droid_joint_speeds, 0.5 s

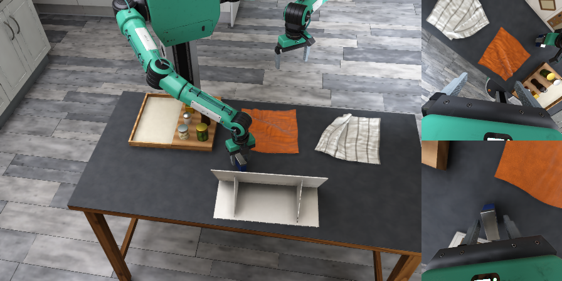R joints 81 -3 -106 39 96 -73 -141, 744 11 42, 0 -1 -100, -5 100 -1, 54. L joints 101 50 -85 97 99 -102 48, 600 289 354, 0 0 -100, 0 -100 0, 110. Torso joints 670. Base. Camera 1762 -394 1363, -65 18 -74, 33 94 -6

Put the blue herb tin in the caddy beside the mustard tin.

[0.00, 0.01, 0.00, 0.03, 0.00, 0.01, 0.01, 0.82, 0.00, 0.00, 0.00, 0.00, 0.00, 0.00, 0.00, 0.00, 0.000, 0.000, 0.000, 0.000]
